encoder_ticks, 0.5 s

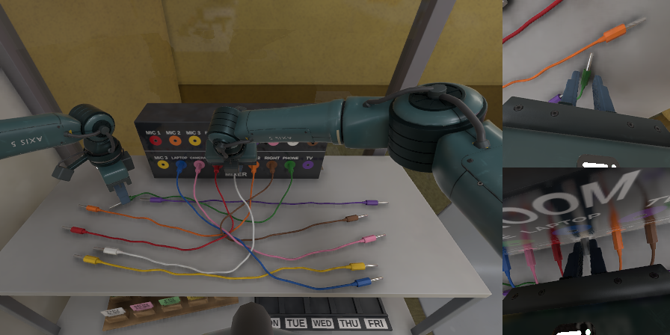R joints 93 0 -109 68 -110 64 -103, 595 44 862, 48 -1 -88, 0 -100 1, 13. L joints 90 49 -106 82 -91 76 -18, 525 323 829, 1 7 -100, 78 62 5, 23. Torso joints 346. Base. Head 0 41. Camera 114 0 1282, 75 0 -66, 0 -100 0
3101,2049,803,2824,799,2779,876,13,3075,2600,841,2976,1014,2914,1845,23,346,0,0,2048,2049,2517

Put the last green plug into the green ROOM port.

3102,2049,802,2829,796,2779,881,0,3058,2594,838,2966,1007,2898,1846,23,346,0,0,2048,2049,2516
